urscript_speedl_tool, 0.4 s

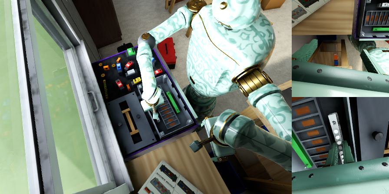R -25 855 300, 0 100 0, -92 0 -39, 13. L 182 604 85, 2 100 1, -16 0 99, 110. Base. Camera 907, -7 91 40, 100 8 0

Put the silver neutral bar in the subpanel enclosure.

speedl(in_tool([0.000, 0.000, 0.026, 0.00, 0.00, 0.00]), a=5) # right
rq_move(190) # right
speedl(in_tool([0.000, 0.000, 0.000, 0.00, 0.00, 0.00]), a=5) # left
rq_move(0) # left
set_base([0.000, 0.000, 0.000])
